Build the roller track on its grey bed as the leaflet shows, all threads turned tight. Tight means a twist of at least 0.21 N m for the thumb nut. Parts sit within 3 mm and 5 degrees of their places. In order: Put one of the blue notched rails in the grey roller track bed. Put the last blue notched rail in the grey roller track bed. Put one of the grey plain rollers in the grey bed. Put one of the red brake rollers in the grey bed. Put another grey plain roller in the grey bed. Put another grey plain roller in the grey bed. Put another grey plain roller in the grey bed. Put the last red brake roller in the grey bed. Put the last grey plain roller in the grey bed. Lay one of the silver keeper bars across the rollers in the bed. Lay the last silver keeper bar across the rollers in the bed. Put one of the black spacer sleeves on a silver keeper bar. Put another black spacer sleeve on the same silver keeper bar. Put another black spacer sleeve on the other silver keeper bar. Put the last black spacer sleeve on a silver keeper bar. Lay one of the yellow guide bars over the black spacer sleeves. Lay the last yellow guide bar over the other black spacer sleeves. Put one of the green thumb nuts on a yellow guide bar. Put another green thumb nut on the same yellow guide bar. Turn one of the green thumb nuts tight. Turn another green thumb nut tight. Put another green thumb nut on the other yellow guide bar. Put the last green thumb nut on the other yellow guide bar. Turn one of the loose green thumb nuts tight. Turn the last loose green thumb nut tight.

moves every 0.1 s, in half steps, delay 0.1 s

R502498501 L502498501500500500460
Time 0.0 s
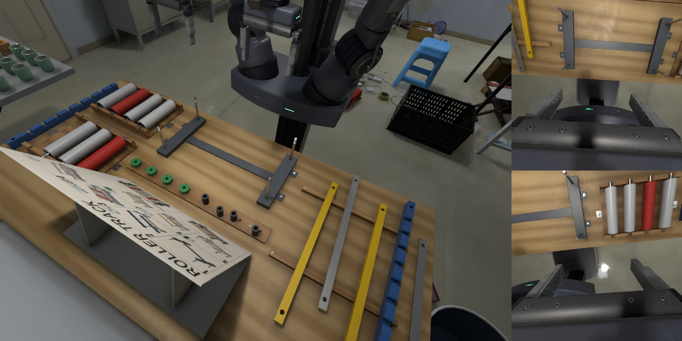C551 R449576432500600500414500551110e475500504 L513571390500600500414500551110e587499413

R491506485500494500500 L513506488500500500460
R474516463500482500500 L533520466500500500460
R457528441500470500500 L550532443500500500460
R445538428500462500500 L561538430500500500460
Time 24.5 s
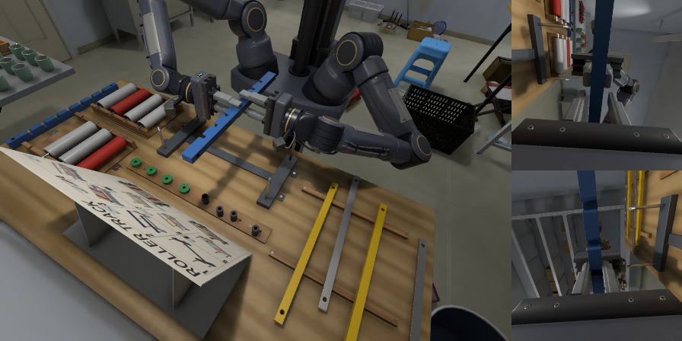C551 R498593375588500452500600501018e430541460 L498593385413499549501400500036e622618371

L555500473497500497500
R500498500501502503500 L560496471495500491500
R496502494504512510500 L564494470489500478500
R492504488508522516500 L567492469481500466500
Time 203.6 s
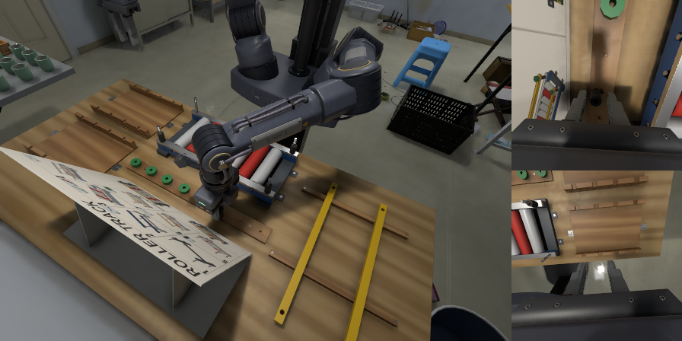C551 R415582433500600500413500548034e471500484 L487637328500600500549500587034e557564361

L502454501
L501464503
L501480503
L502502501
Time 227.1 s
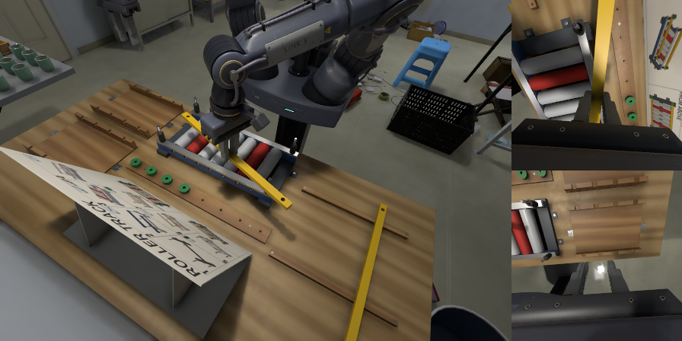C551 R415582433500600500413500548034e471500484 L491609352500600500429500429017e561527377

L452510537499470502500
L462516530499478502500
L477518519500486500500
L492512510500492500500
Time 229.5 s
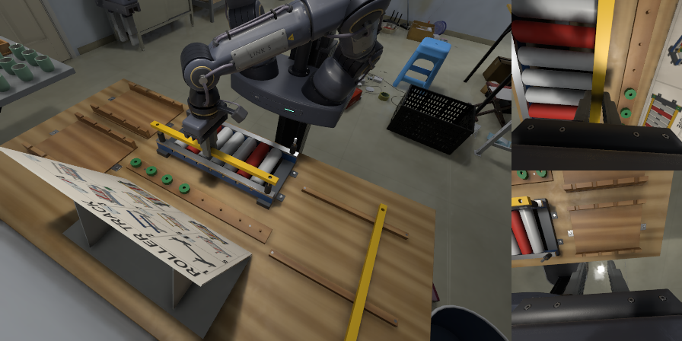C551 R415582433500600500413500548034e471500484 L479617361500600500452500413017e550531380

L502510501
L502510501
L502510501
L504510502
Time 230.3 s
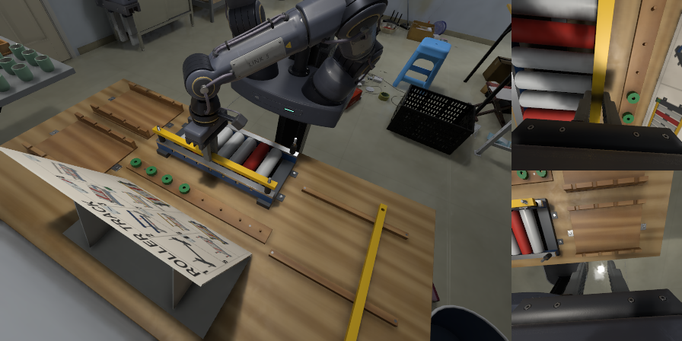C551 R415582433500600500413500548034e471500484 L478623361500600500452500413017e549533379

hold
L502500501500500500515
hold
hold
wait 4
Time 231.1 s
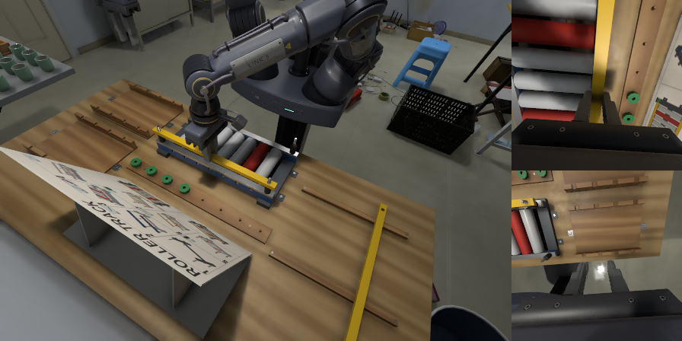C551 R415582433500600500413500548034e471500484 L478623361500600500452500413019e549533379

hold
hold
hold
L508476497499502502500
L517456490499506502500e523484497
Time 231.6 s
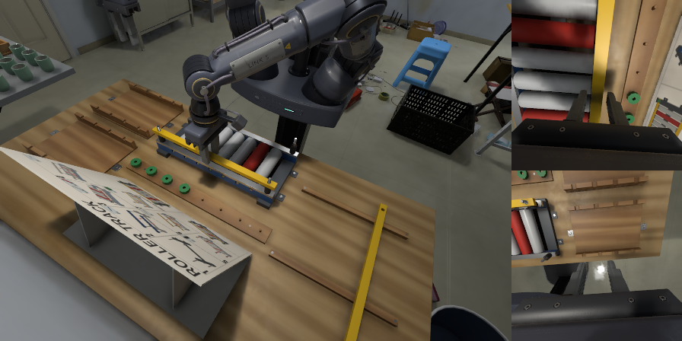C551 R415582433500600500413500548034e471500484 L479622361500600500451500413032e549533379

L541452474500518500500e544482488
L567460458500532500500e559482483
L580468448500540500500e569484481
L586474443500542500500
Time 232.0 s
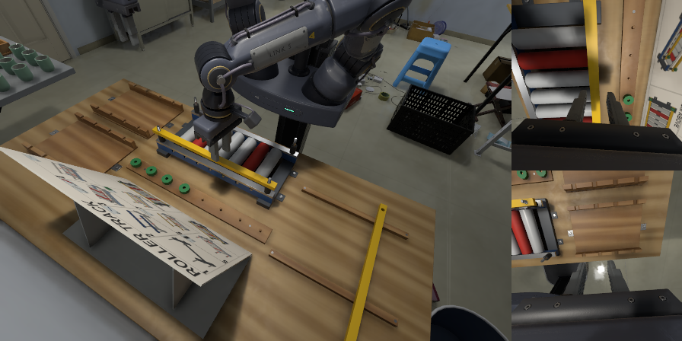C551 R415582433500600500413500548034e471500484 L488613354499600500437499422032e558529377

L590482440500544500500
L590492440501544498500
L589500442501544498500
L586510443500544500500e561512482
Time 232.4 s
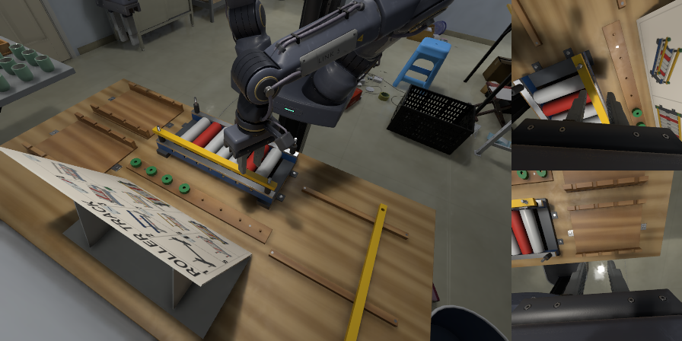C551 R416582433500600500413500548034e471500484 L507610341500600500416500446032e573526374

L584520444500544500500
L585528442500544500500
L585530442500544500500
L584530444500542500500
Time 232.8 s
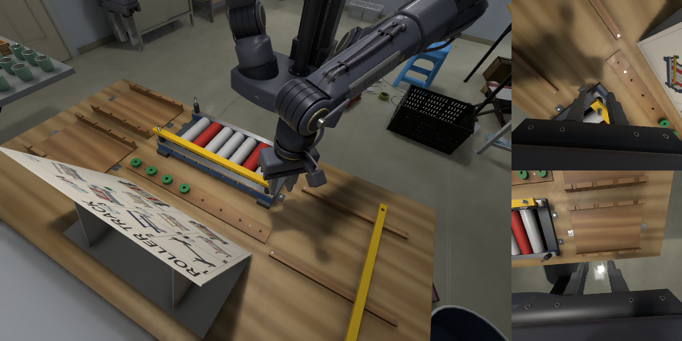C551 R416582433500600500413500548034e471500484 L525615328500600500403500476032e585529370

L586530444498540499500e548528483
L586528444498538499500
L586526443500538500500
L584524444500538500500
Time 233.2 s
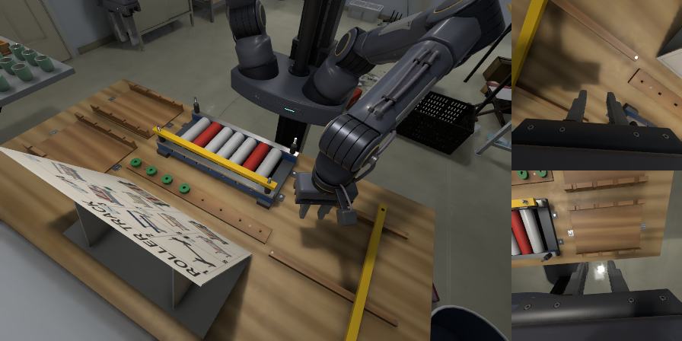C551 R416582433500600500413500548034e471500484 L544622316500600500400500506032e595535367

L583520446500536500500
L585518446498536499500
L588518443498536499500e535542488
L585516446499534502500
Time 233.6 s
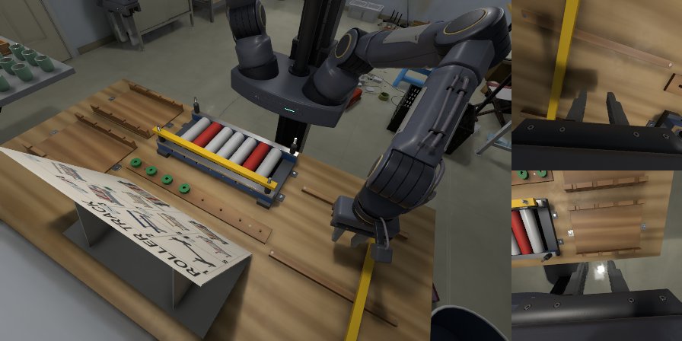C551 R416582433500600500413500548034e471500484 L562626303500600500405500532032e603541364

L573518454500528500500
L553518466498520499500
L532524481498512499500
L513528495
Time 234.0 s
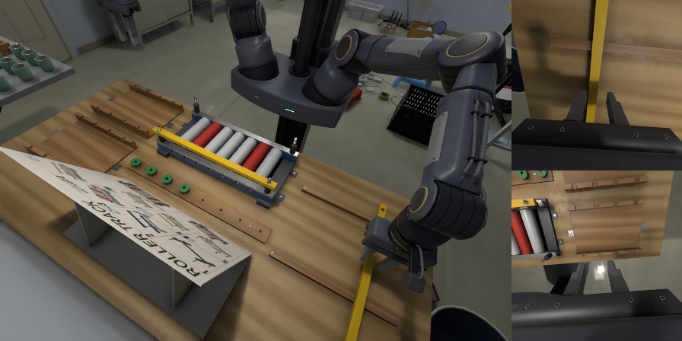C551 R416581433500600500413500548034e471500484 L576631294500600500413500549032e608549362

L500520500
hold
hold
hold
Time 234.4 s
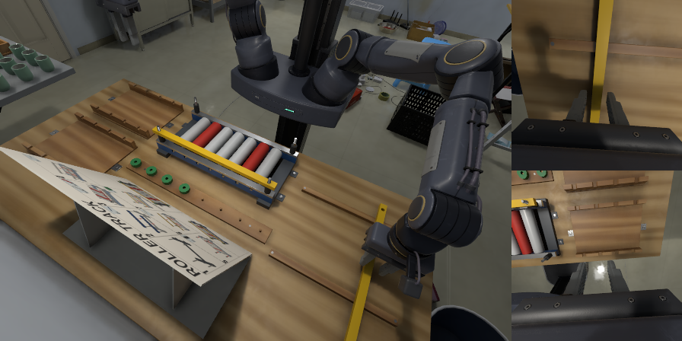C551 R416582433500600500413500548034e471500484 L576634293500600500413500550032e608552361

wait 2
L498496504
hold
L498498504
hold
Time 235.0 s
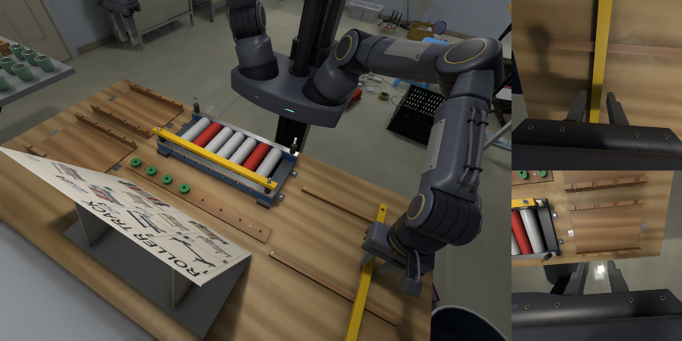C551 R416582433500600500413500548034e471500484 L576634293500600500413500550032e608552361

hold
L501512503
L501524503
L502528501
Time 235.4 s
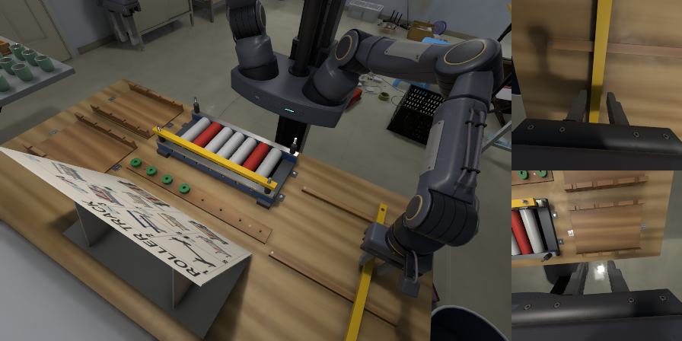C551 R416582433500600500413500548034e471500484 L576636294500600500413500550032e608552361

L502520501500500500500
L501512503
hold
hold
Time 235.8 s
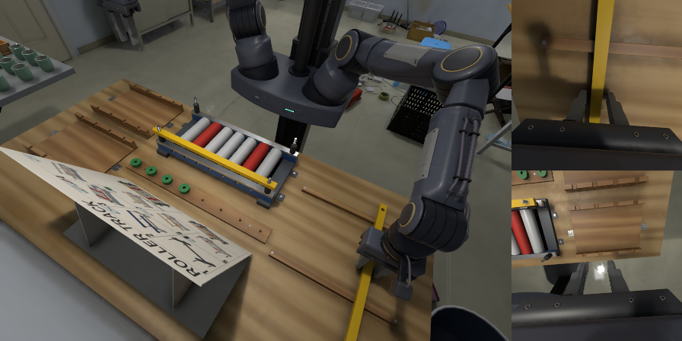C551 R416582433500600500413500548034e471500484 L576640293500600500413500550032e608555360

hold
L499498502500500500468
hold
hold
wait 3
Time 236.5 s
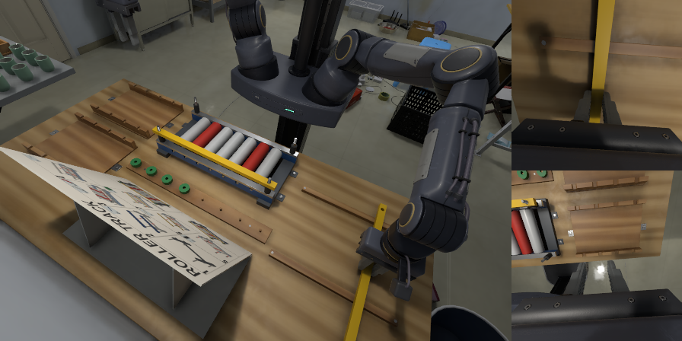C551 R416582433500600500413500548034e471500484 L576640293500600500413500550017e608555360

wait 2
L498472506500502500500
L493446512500506500500
L475434535500516500500
L458440560500524500500e512448524
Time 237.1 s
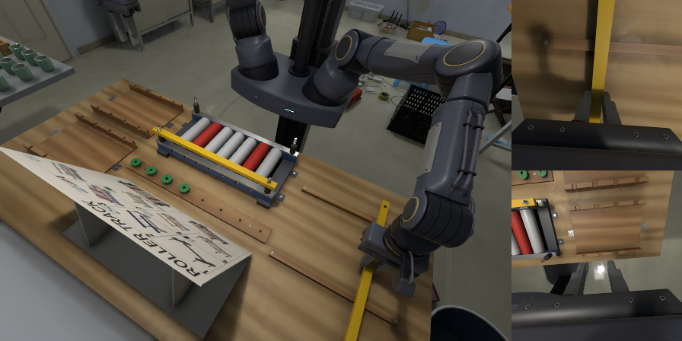C551 R416582433500600500413500548034e471500484 L575635294500600500414500552017e608551361

L448444574500530500500
L446448577500534500500
L440454581500534500500
L440458581502534501500
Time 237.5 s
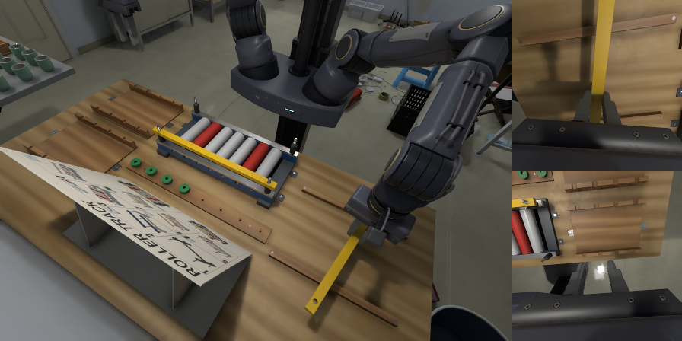C551 R416582433500600500413500548034e471500484 L565623309500600499427500569017e610539368

L439460585502536501500
L441464586500536500500e494470519
L438470587500536500500
L441476586502534501500
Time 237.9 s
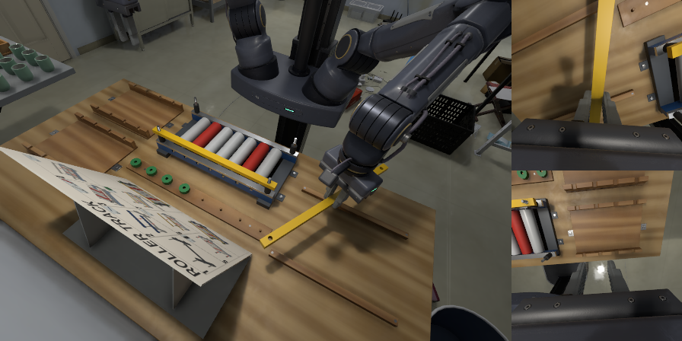C551 R416582433500600500413500548034e471500484 L552615327500600499448501585017e609530374

L437480589502534501500
L437484591500536500500
L437488589500536500500e476492501
L437490589502536501500e472498495
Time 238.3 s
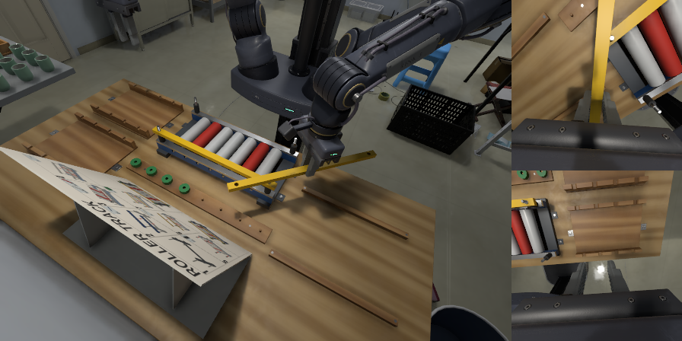C551 R416582433500600500413500548034e471500484 L539611345500600500472500596017e605524376

L438492587502534501500e466498493
L437492589500536500500e458498491
L438494587500536500500e453502489
L436494588500536500500e446506489
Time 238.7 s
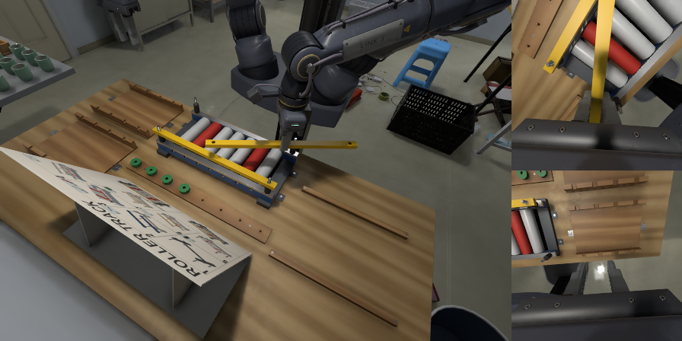C551 R416582433500600500413500548034e471500484 L525609364500600500499500600017e598524375

L434494587502534501500
L437496584501534503500
L437496584499534502500
L438498583500534500500
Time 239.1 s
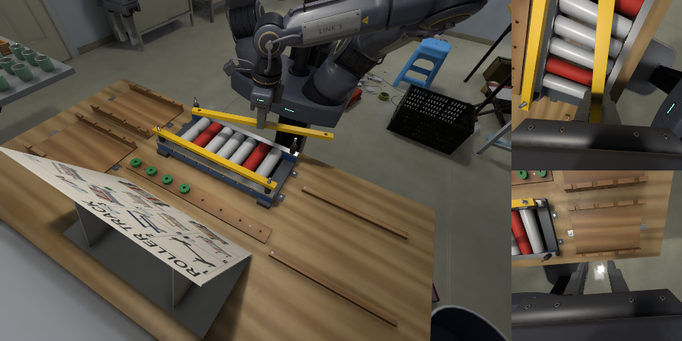C551 R415582433500600500413500548034e471500484 L511609383500600500525500597017e585525374

L448504567500528500500e432518496
L466512546500520500500
L481522525
L494526508501502503500
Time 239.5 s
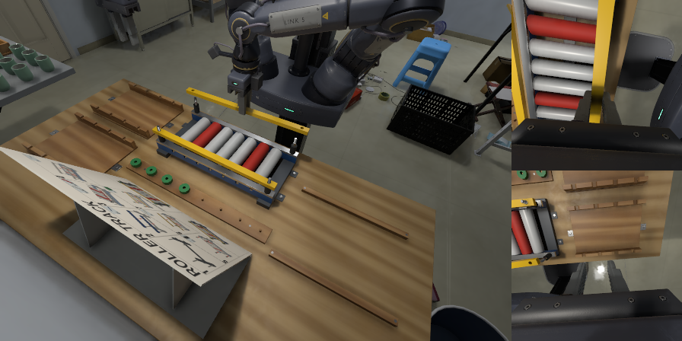C551 R415582433500600500413500548034e471500484 L500610398500600500545500589017e570528373

L501518503
L504506500500500500500
hold
L502498501
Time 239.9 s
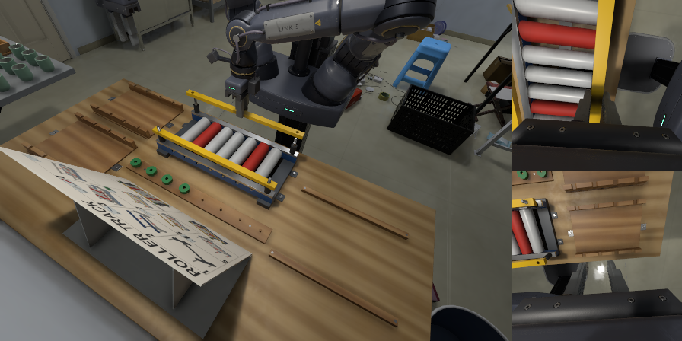C551 R415582433500600500413500548034e471500484 L499614399500600500546500589017e568530373

hold
hold
hold
L504498500
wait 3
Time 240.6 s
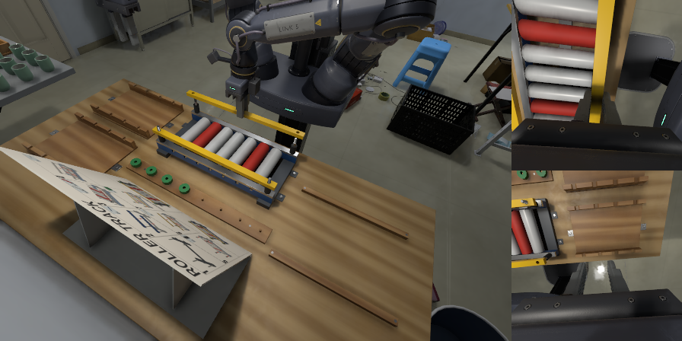C551 R415582433500600500413500548034e471500484 L499614398500600500546500589017e568529373

L502500501500502500500
L502502501500506500500
L504506502
L504508502
L502510501
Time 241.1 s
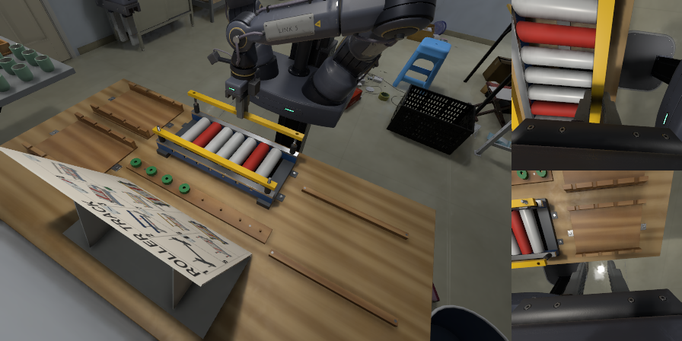C551 R415582433500600500413500548034e471500484 L499615398500600500548500588017e568530372

L502508501
L501508503
L501510503
L502510501
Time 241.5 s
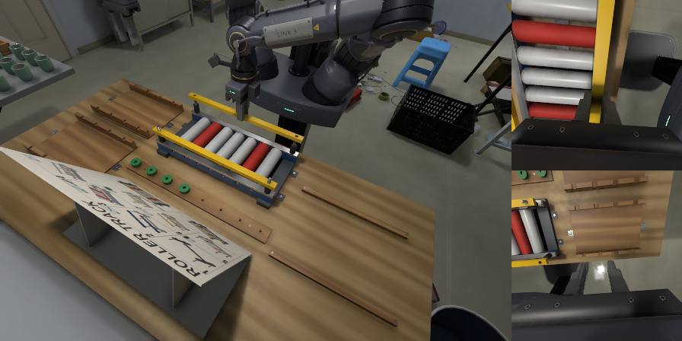C551 R415582433500600500413500548034e471500484 L499617398500600500548500588017e567531372

L502510501
L502510501
L502510501
L502510501
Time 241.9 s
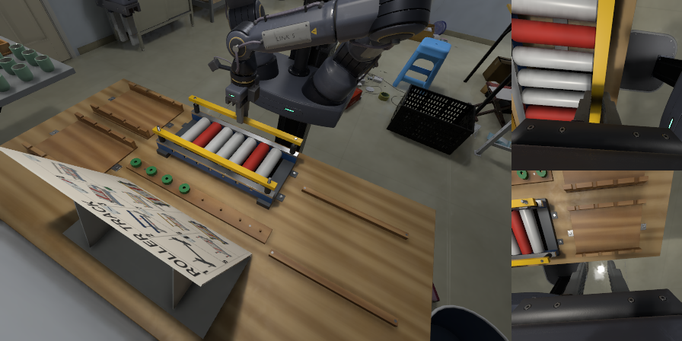C551 R415582433500600500413500548034e471500484 L499620399500600500548500588017e566532372

L502510501
L502512501
L502510501
L502498501501500503500
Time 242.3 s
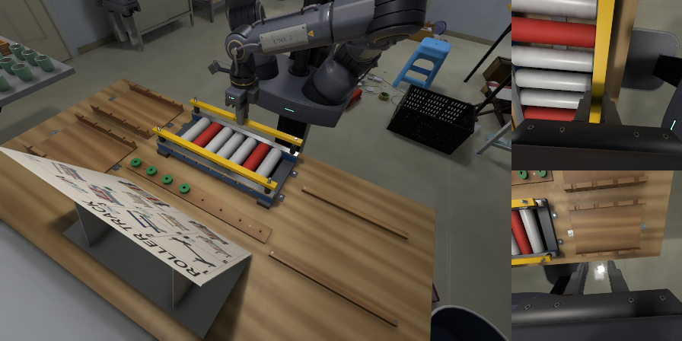C551 R415582433500600500413500548034e471500484 L499621398501600499548500588017e565532372

hold
hold
hold
hold
